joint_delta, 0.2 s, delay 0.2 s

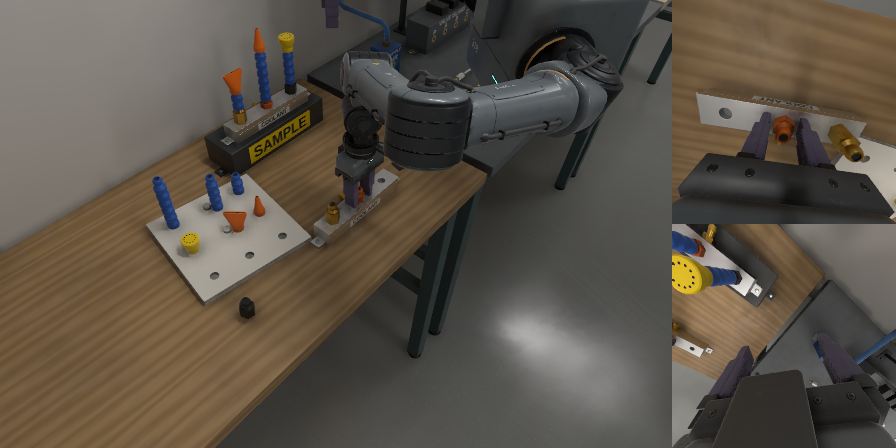R joints -20 137 39 126 -68 40 159, 380 -270 257, 0 0 -100, 0 -100 0, 94. L joints 108 33 -113 127 -70 4 134, 364 136 51, 0 0 -100, 75 66 0, 38. Torso joints 384. Base. Camera 489 891 804, -7 -67 -74, -99 11 -1

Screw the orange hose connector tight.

L500500500499500501501476 B500500500
